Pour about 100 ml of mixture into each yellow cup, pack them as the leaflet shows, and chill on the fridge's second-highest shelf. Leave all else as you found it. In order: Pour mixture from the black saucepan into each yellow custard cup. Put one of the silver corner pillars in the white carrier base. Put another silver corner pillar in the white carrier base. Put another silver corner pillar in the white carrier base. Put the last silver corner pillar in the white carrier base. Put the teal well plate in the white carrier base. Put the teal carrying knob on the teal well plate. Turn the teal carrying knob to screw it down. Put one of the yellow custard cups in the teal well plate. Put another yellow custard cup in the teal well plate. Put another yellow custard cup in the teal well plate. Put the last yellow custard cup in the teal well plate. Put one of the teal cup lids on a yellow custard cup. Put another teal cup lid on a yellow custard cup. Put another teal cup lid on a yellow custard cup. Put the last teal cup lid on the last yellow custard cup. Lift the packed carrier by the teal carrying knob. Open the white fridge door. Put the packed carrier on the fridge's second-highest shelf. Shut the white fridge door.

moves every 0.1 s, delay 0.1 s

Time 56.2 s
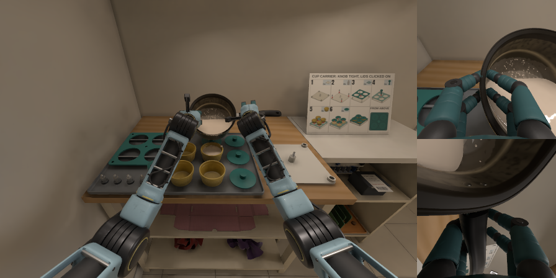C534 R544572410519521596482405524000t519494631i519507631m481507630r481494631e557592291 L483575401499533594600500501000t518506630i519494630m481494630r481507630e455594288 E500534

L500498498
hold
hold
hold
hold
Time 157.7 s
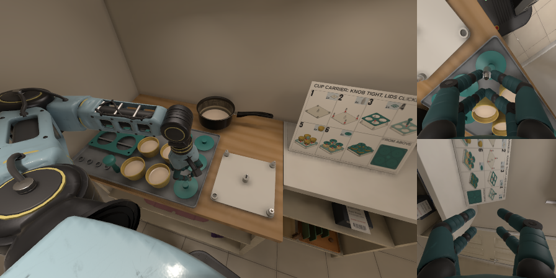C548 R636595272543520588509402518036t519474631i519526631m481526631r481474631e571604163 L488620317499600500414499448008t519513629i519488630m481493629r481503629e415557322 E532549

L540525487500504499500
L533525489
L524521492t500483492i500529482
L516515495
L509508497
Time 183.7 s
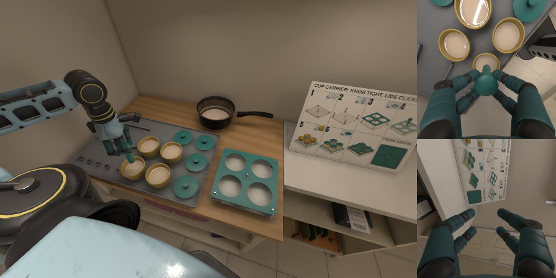C548 R636594272543520588509402518036t519474631i519526631m481526631r481474631e572604163 L433605333499600500532500405020t519517629i519481630m481482630r481517630e386544273 E532549

L569500493500487499500
L569500494500487499500
L569501494500486499500
L569501494500486499500
L569500493500486499500
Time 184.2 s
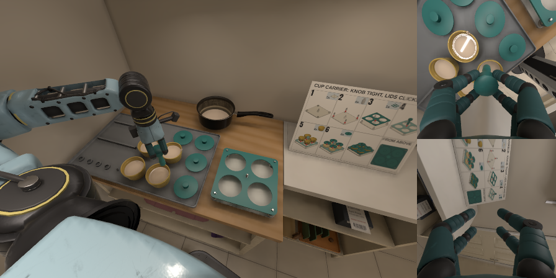C548 R636594272543520588509402518036t519474631i519526631m481526631r481474631e572604163 L462605331499600500550501413020t519517629i519481630m481482630r481517630e393549298 E532549

L569500493500487499500
L569500493500487499500e559517552
L568500493500487499500e562512545
L568500493501487499500
L568500493501487499500
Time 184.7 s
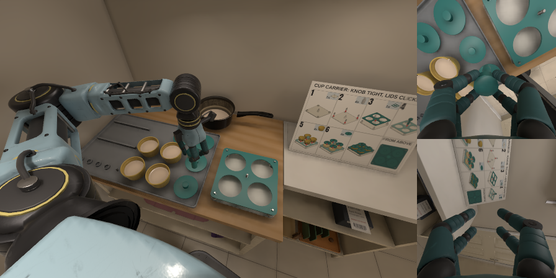C548 R636594272543520588509402518036t519474631i519526631m481526631r481474631e571604162 L491606328499600499566500425020t519517629i519481630m481482630r481517630e416557323 E532549

L567500492501487499500
L566500493501487499500
L561502494501488499500t499484493m501529485r501472485
L555504494500489499500
L546508495500490499500i501529485m501529485r501472485
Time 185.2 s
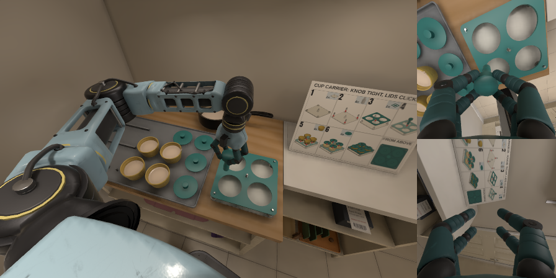C548 R636594272543520588509402518036t519474631i519526631m481526631r481474631e571604162 L519606326499600500579501439020t519517629i519481630m481482630r481517630e444560333 E532549

L538511496500492499500e538503499
L529512498501494499500
L520509499501496499500
L512506499
Li501528486m501529486r501472486
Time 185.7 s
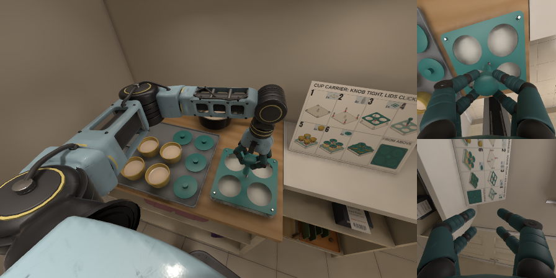C548 R636595272543520588509402518036t519474631i519526631m481526631r481474631e571603162 L536610324499600500586501449020t519517629i519481630m481482630r481517630e461562333 E532549

Lt499490497i501520492m501520492r501481492
Li501520492m501520492r501481492
Li501520492m501520492r501480492
Lt499489496i501520491m501520491r501480491
Li501520492m501520491r501480491
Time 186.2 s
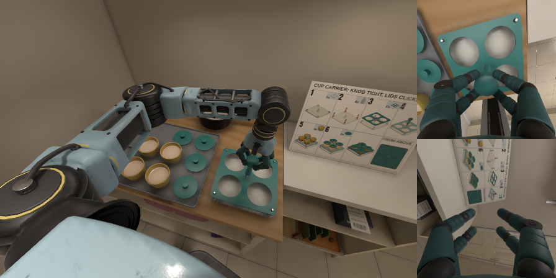C548 R636594272543520588509402518036t519474631i519526631m481526631r481474631e571603162 L537611324500600500586500449021t519518630i519481630m481482630r481517630e462562333 E532549

Li501520492m501520491r501480491
L498499500i501520492m501520491r501480491
Li501520492m501520492r501480492
Li501520492m501520492r502480492
Li502520492m502520491r502480491
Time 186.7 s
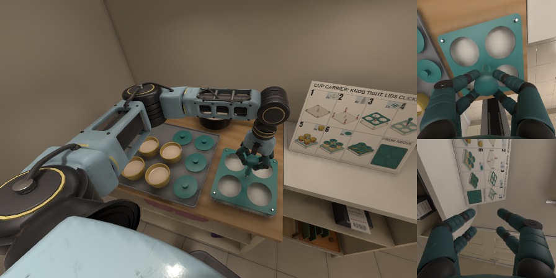C548 R636595272543520588509402518036t519474631i519526631m481526631r481474631e571603162 L537611324500600500586500449021t519518630i519481630m481482630r481517630e461562333 E532549

Li502520492m502520491r502480491
Li502520492m502520491r502480491
L498500499i502520492m502520492r502480491
L498503499i502520492m502520492r502480491
L498506498i502520492m502520492r502480491
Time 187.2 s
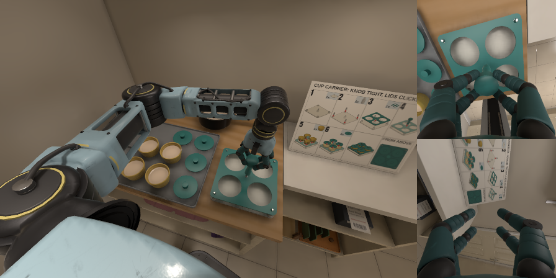C548 R636595272543520588509402518036t519474631i519526631m481526631r481474631e571603162 L537611324500600500586500449021t519518630i519481630m481482630r481517630e461562333 E532549

L499508498i502520492m502520491r502480491
L499508499i502520492m502520491r502480491
Li502520492m502520491r502480491
Li502520492m502520491r502480491
Li502520492m502520492r502480491
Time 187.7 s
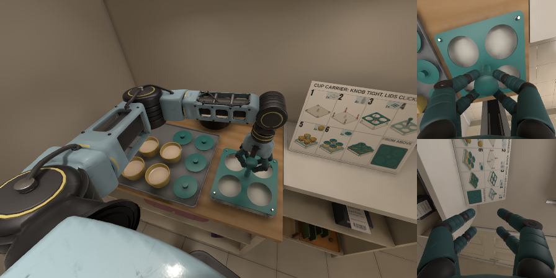C548 R636595272543520588509402518036t519474631i519526631m481526631r481474631e571603162 L537614324500600500586500449021t519518630i519481630m481482630r481517630e461563333 E532549

Li502520492m502520492r502480491
L499500499i502520492m502520492r502480491
Li502520492m502520491r502480491
Li502520492m502520491r502480491
Li502520491m502520491r502480491
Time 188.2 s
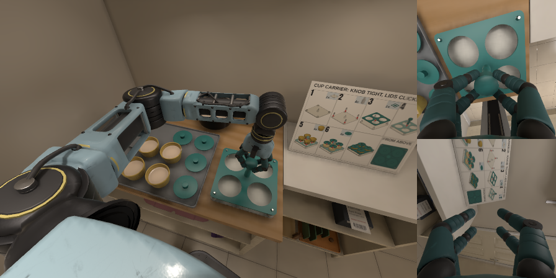C548 R636595272543520588509402518036t519474631i519526631m481526631r481474631e571603162 L537614324500600500586500449021t519518630i519481630m481482630r481517630e461563333 E532549

Li502520491m502520491r502480491
Li502520492m502520492r502480491
L499500499i502520492m502520492r502480491
Li502520492m502520492r502480491
Li502520492m502520491r502480491
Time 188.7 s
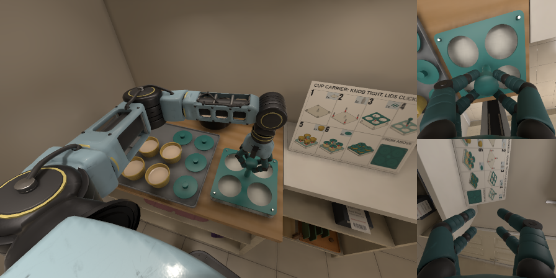C548 R636594272543520588509402518036t519474631i519526631m481526631r481474631e571603162 L537614324500600500586500449020t519518630i519481630m481482630r481517630e461564333 E532549

Li502520492m502520491r502480491
L499500499t499485494i502525488m502525488r502474488
L499503499t499484493i502526487m502526487r502473486
L499505500i502527487m502527487r502473486
L499506500i502527487m502527486r502473486
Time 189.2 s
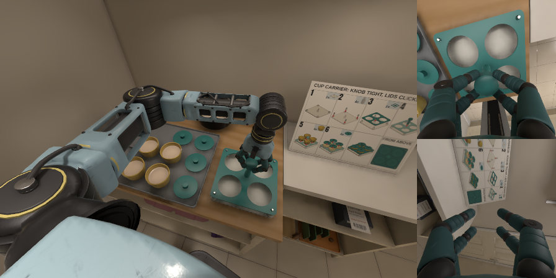C548 R636594272543520588509402518036t519474631i519526631m481526631r481474631e571603162 L537614324500600500586500449020t519518630i519481630m481482630r481517630e461564333 E532549

L499504500500514500500i502527487m502527487r502473487
L499502499500537500500i502527487m502527487r502473487
L499501499500557500500t499483493i502529485m502529485r502471485e499495501
L499501499500567499500t499481492i502532483m502532482r502468482
L499501499499570499500t499478490i502535479m502535479r502465479
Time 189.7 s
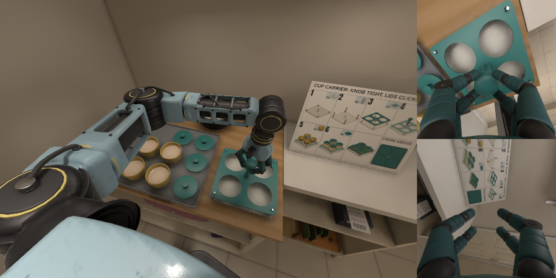C548 R636595272543520588509402518036t519474631i519526631m481526631r481474631e571603162 L537616324499600500557501418020t519517629i519481630m481482630r481517630e461563333 E532549

L499501499499571500500t499477489i502537478m502537477r502463477
L499501499500572500500i502537478m502537477r502464477e501494501
L499501499500572500500i502536478m502536477r502464477
L499501499500572500500i502536478m502536477r502464477
L499501499499571500500i502536477m502536477r502464477
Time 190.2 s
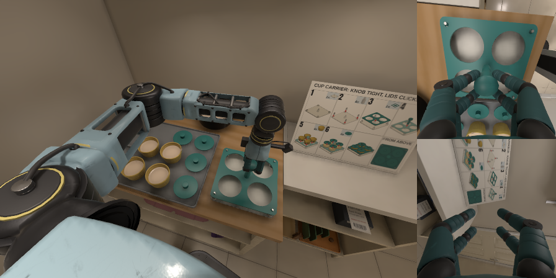C548 R636594272543520588509402518036t519474631i519526631m481526631r481474631e571603162 L537616324500600500458500409019t519517629i519482630m481482630r481516630e461561333 E532549

L499500499499571500500i502536478m502536477r502464477
L499500499499571500500i502536478m502536477r502464477e502496500
L499500499500572500500i502536478m502536477r502464477
L499500498500571500500i502536478m502536477r502464477
L499500498500571500500i502536478m502536477r502464477e500494501
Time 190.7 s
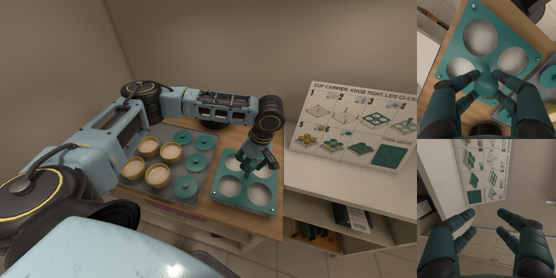C548 R636595272543520588509402518036t519474631i519526631m481526631r481474631e571603162 L537616324500600500400500491019t519517629i519482630m481483630r481517630e461560333 E532549

L499500498500571500500i502536478m502536477r502464477
L499500498500571500500i502536478m502536477r502464477
L499500498500571500500i502536478m502536477r502464477
L499500498500571500500i502536478m502536478r502464477
L499500498500571500500i502536478m502536478r502464477e502496500
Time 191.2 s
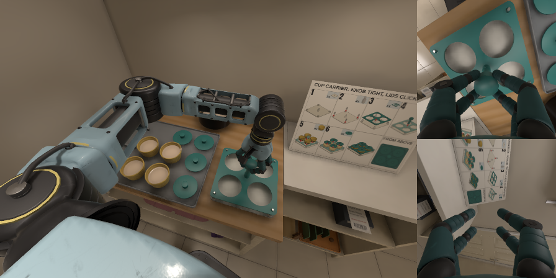C548 R636594272543520588509402518036t519474631i519526631m481526631r481474631e571603162 L537616324500600500434500575019t519517629i519482630m481483630r481517630e461558333 E532549

L499500498500570500500i503536478m503536478r503464477
L499500498500570500500i503536478m503536478r503464477
L499500498500571500500i503536478m503536478r503464477
L499500498500571500500i503536478m503536478r503464477e502496500
L499500498500571500500i503536478m503536478r503464477
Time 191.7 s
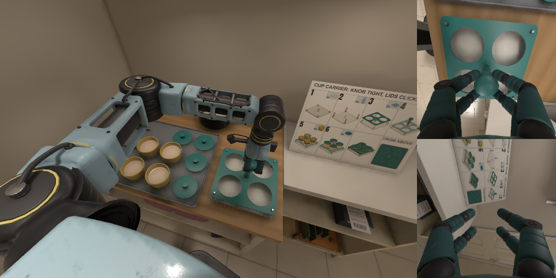C548 R636594272543520588509402518036t519474631i519526631m481526631r481474631e571603162 L537616324500600500541500591019t519517629i519482630m481483630r481517630e461557333 E532549

L498500499500570500500i503536478m503536478r503464477
L498500499500556500500i503536478m503536478r503464477
L498500499500534500500i503536478m503536478r503464477
Li503536478m503536478r503464477
Li503536478m503536478r503464477
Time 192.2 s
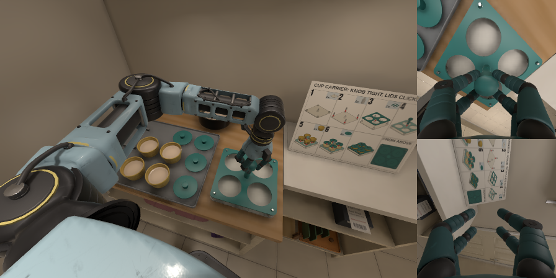C548 R636595272543520588509402518036t519474631i519526631m481526631r481474631e571603162 L537616324500600500594500533019t519517629i519482630m481483630r481517630e461557333 E532549

Li503536478m503536478r503464477
Lt499479490i502535479m502535479r502465479
Lt499489496i502518492m502518492r502482492
Lt500501500i500499500m500499500r500501500
Lt500502500i500498500m500498500r500502500
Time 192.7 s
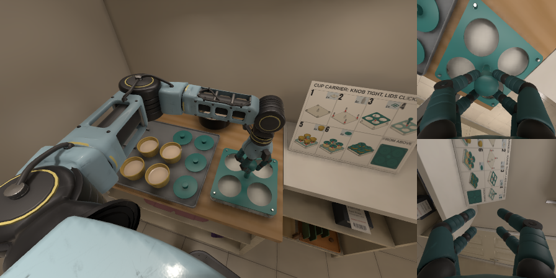C548 R636594272543520588509402518036t519474631i519526631m481526631r481474631e571603162 L537616324500600500595500532020t519518629i519482630m481482630r481517630e461557333 E532549

L499500499t500504500i500496500m500496500r500504500
Lt500507500i500493500m500492500r500508500
Lt499509501i500491501m500491501r500509501
Lt499508501m500493501r500508501
Lt499503501i500497501m500497501r500504501
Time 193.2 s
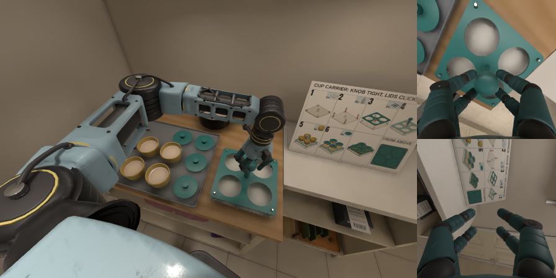C548 R636594272543520588509402518036t519474631i519526631m481526631r481474631e571603162 L537616324500600500595500532037t519527630i519473630m481474630r481526631e461557333 E532549

L499499500500486500500r500501500
L499499500500463500500
L499500499500443500500e500500500
L499500499501433500500
L499500499501430500500
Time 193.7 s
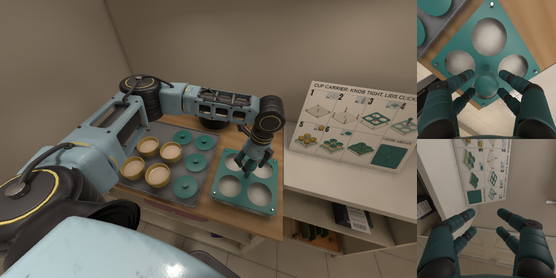C548 R636594272543520588509402518036t519474631i519526631m481526631r481474631e571603162 L537616324500600500572500569040t518528631i519472631m481472631r481528631e461557333 E532549

L499499500500429500500
L499499500500429500500e499502500
L499500500500429500500
L499500499500430500500
L499500499500430500500
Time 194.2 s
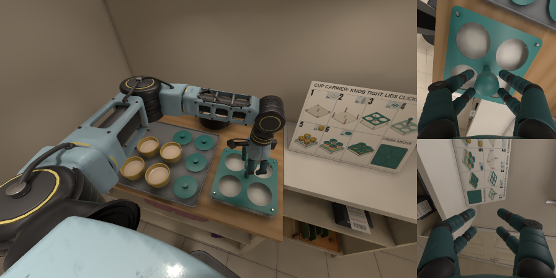C548 R636594272543520588509402518036t519474631i519526631m481526631r481474631e571603162 L537616324500600500487500599040t518528631i519472631m481472631r481528631e461558333 E532549

L499499499500430500500e499501500
L498499500500429500500
L498500500500429500500
L499500500500429500500
L499500500500430500500e499502500
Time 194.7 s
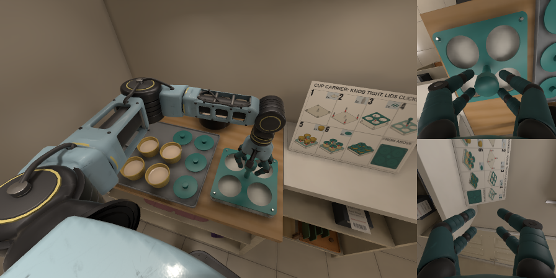C548 R636594272543520588509402518036t519474631i519526631m481526631r481474631e571603162 L537616324500600500404500529040t518528631i519472631m481472631r481528631e461560333 E532549

L499499499500430500500
L499499499501430500500
L499499499501429500500
L499500499501429500500
L499500500500429499500e498502500
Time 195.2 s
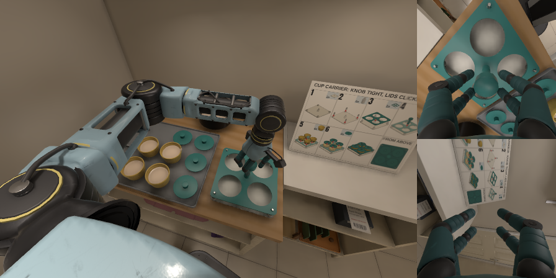C548 R636594272543520588509402518036t519474631i519526631m481526631r481474631e571603162 L537616324499600500427500432040t518528631i519472631m481472631r481528631e461561333 E532549

L499500500500430499500
L499499500500430500500
L498499499500430500500
L499499499501429500500
L499500499501429500500
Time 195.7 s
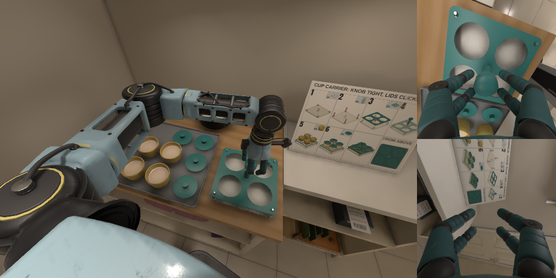C548 R636594272543520588509402518036t519474631i519526631m481526631r481474631e571603162 L537616324500600500522500402040t518528631i519472631m481472631r481528631e461563333 E532549

L499500499500429500500e501504499
L499500500500444500500
L499500500500467500500
L499500500500487500500
Lt500499500i500501500m500501500r500499500
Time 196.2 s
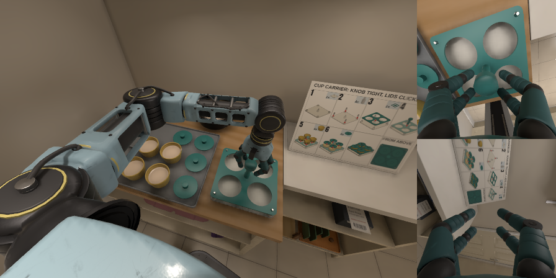C548 R636594272543520588509402518036t519474631i519526631m481526631r481474631e571603162 L537616324500600500586500448040t518528631i519472631m481472631r481528631e461564333 E532549

Lt500495500i500505500m500505500r500495500
hold
Lt500495500i500505500m500505500r500495500
Lt500496500i500505500m500505500r500495500
Lt500496500i500505500m500505500r500495500
